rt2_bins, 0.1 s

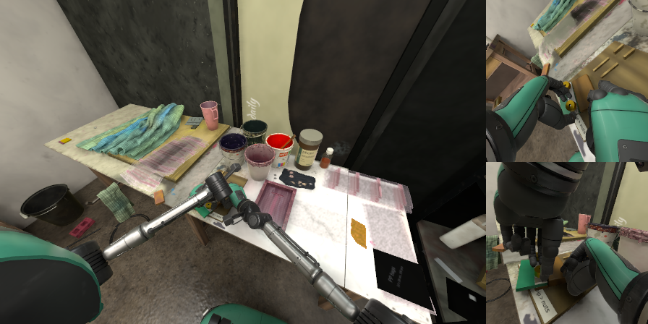R 480 250 36, 11 72 -69, 78 37 51, 0, tips 21 44 80, 19 40 121, 6 44 75, -10 40 66, -22 38 60. L 429 272 50, 1 -1 -100, -29 -96 1, 31, tips 15 -23 124, 23 -70 125, 6 -70 125, -10 -40 66, -21 -39 60. Base. Camera 138 24 596, 69 23 -69, 29 -96 -4

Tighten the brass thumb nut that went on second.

0 128 128 128 128 128 128 255 128 128 128 128 128 128 128 128 128 128 128 128 128 128 128 128 128 128 127 128 118 196 129 129 128 128 125 128 128 125 128 128 128 128 128 128 127 128 128 128
